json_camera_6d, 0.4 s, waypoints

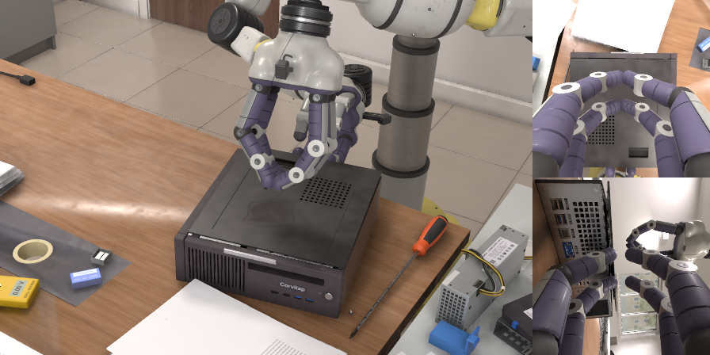R 95 -62 1581, -31 43 -85, 5 -88 -47, 14, tips 30 -20 234, 29 20 234, -29 20 234, -29 -20 234. L 24 -1 1359, -15 97 17, -95 -20 26, 0, tips 30 12 231, 29 -7 232, -29 -11 231, -29 9 231. Camera 930, 2 -84 -55
{"right": {"position": [0.095, -0.062, 1.581], "rotation": [0.949, 0.190, -0.253, 0.052, -0.882, -0.469], "gripper": 0.014, "thumb": [0.030, -0.020, 0.234], "index": [0.029, 0.020, 0.234], "middle": [-0.029, 0.020, 0.234], "ring": [-0.029, -0.020, 0.234]}, "left": {"position": [0.024, -0.001, 1.359], "rotation": [-0.284, 0.126, -0.950, -0.946, -0.195, 0.257], "gripper": 0.000, "thumb": [0.030, 0.012, 0.231], "index": [0.029, -0.007, 0.232], "middle": [-0.029, -0.011, 0.231], "ring": [-0.029, 0.009, 0.231]}}

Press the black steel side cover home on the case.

{"right": {"position": [0.095, -0.063, 1.581], "rotation": [0.948, 0.192, -0.252, 0.054, -0.882, -0.468], "gripper": 0.014, "thumb": [0.030, -0.020, 0.234], "index": [0.029, 0.020, 0.234], "middle": [-0.029, 0.020, 0.234], "ring": [-0.029, -0.015, 0.234]}, "left": {"position": [0.024, -0.002, 1.359], "rotation": [-0.284, 0.126, -0.950, -0.946, -0.195, 0.257], "gripper": 0.005, "thumb": [0.030, 0.018, 0.233], "index": [0.029, -0.012, 0.234], "middle": [-0.029, -0.016, 0.233], "ring": [-0.029, 0.014, 0.233]}}
